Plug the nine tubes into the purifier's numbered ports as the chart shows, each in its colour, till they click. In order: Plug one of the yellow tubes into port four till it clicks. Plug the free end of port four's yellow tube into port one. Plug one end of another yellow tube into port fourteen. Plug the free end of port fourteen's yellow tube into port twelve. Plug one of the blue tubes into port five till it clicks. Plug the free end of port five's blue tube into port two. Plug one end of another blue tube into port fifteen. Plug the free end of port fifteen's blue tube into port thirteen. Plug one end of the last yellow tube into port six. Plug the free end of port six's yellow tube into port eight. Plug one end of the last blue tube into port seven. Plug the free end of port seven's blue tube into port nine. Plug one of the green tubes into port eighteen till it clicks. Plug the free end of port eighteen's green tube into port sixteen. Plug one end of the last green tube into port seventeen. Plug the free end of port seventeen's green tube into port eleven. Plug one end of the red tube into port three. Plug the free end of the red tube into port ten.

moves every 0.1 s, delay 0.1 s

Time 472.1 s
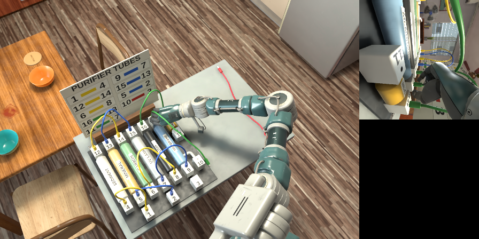C560 R475805430437560549428480434013t515527624i515567625m506543573r490540567l479539558e588738399

R534488495r500500499
R539487500m500501501l500500501
R541488502
R541488503
R540488503
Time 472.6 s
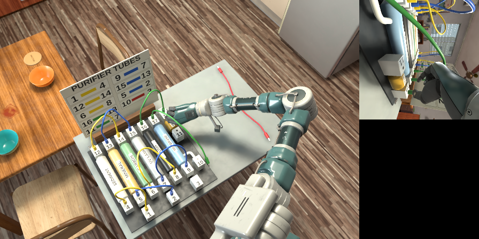C560 R494799430437560550428480434012t515528624i515566625m506544574r490540567l479539560e600726395

R537489502
R532491502
R520494501
hold
hold
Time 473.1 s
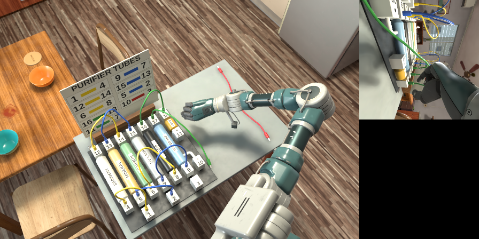C560 R506795431437560549428479434012t515528624i515566625m506544574r490540567l479539560e606717391

hold
hold
hold
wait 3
R511500496495500497500t500503499i500497499
R521501492489499494500t501508498i501492498m500500498r500501498l500500498
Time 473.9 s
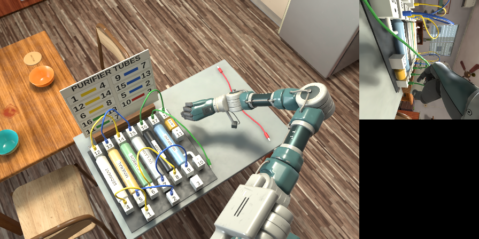C560 R507796431438562548428479434012t515528624i515566625m506544574r490540567l479539560e606716391

R527503484484498493500t500503499i500497499m500499500r500500499l501500500
R526506476482497493500t501507498i501493498m500500498r500500498l500500499
R525508468481497492500t501512497i502489497m500500497r500500497l501500497
R525508463481496492500t501513496i502487496m500500497l501500497
R524508459481495493500t499493502i498508502m500500502r500500502l500500502
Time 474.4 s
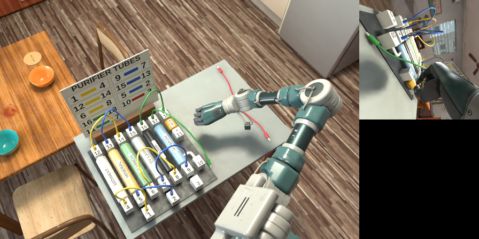C560 R521799418446581523427469438000t516541621i517553622m506544571r490540563l479539557e607708388

R523507457481495493500t499488503m500500502r500500502l500500502
R521508457481494493500m500500502r500500502
R519508458481494493500i499504501m500500501r500500501l500500501
R516510460481493493500
R512512463481493493500m500500501
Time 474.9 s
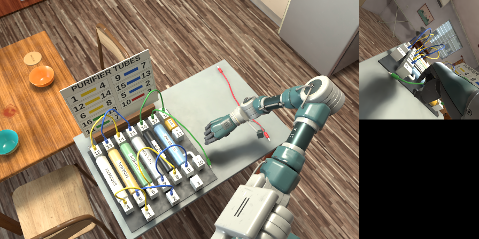C560 R531804396455589490429458443009t515529624i515564625m506543574r490540566l478539559e605705389

R505517471484494494500
R499520480487495495500
R497514489492497498500
hold
R500500499500500500500
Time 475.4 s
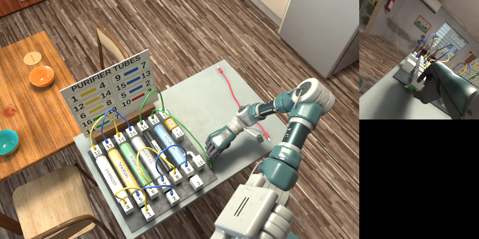C560 R532811386462588469430452447010t515529624i515564625m506543574r490540566l478539560e603713392

R500499499
hold
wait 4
R499500500
hold
hold
